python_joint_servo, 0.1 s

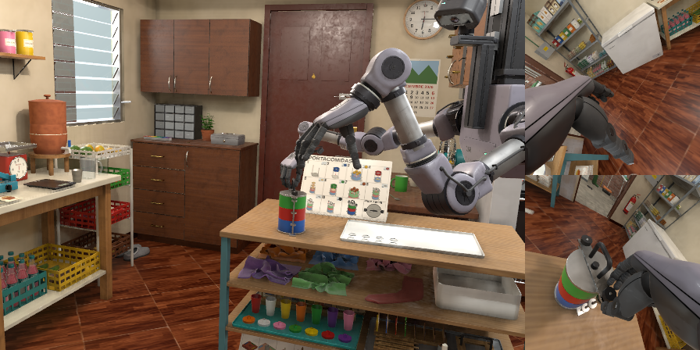R joints 59 39 34 55 -86 -71, 590 -579 966, 0 0 -100, 76 65 0, 32, tips 15 23 124, 23 70 125, 5 70 125, -11 40 66, -27 38 59. L joints 57 26 95 27 -115 3, 592 424 1214, 0 0 -100, -100 0 0, 96, tips 15 12 123, 26 -105 124, 5 -106 125, -16 -106 122, -40 -102 103. Torso joints 789. Base. Camera 742 1396 1357, -1 -98 -18, -100 1 4
right.servo_j([1.024, 0.683, 0.602, 0.952, -1.510, -1.238])
right.gripper.move(0.032)
right.move_thumb(0.015, 0.023, 0.124)
right.move_index(0.023, 0.070, 0.125)
right.move_middle(0.005, 0.070, 0.125)
right.move_ring(-0.011, 0.040, 0.066)
right.move_little(-0.027, 0.038, 0.059)
left.servo_j([0.994, 0.461, 1.662, 0.477, -2.000, 0.044])
left.gripper.move(0.096)
left.move_thumb(0.015, 0.012, 0.123)
left.move_index(0.026, -0.105, 0.124)
left.move_middle(0.005, -0.106, 0.125)
left.move_ring(-0.016, -0.106, 0.122)
left.move_little(-0.040, -0.102, 0.103)
torso.move(0.789)
base.move(0.000, 0.000, 0.000)

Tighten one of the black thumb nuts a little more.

right.servo_j([1.022, 0.682, 0.607, 0.949, -1.509, -1.231])
right.move_thumb(0.015, 0.024, 0.125)
right.move_index(0.022, 0.070, 0.125)
right.move_middle(0.005, 0.071, 0.126)
right.move_ring(-0.012, 0.040, 0.066)
right.move_little(-0.027, 0.038, 0.060)
left.servo_j([0.994, 0.461, 1.662, 0.478, -2.000, 0.044])
